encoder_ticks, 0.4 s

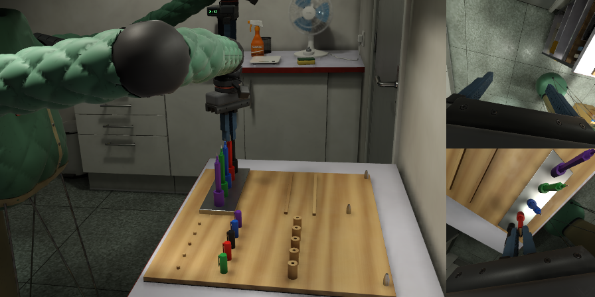R joints 102 18 -99 111 -81 81 130, 621 128 148, 0 0 -100, -63 -77 0, 10. L joints -13 85 40 109 94 -117 17, 538 692 320, 0 0 -100, 0 -100 0, 110. Torso joints 603. Base. Camera 842 -1095 555, -18 92 -34, 98 18 -4
3206,2250,919,3306,1121,2964,3533,10,1898,3020,2504,3283,3118,721,2245,110,603,0,0,2048

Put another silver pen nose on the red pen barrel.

3219,2247,903,3305,1129,2951,3754,25,1898,3019,2504,3283,3118,721,2245,110,604,0,0,2048
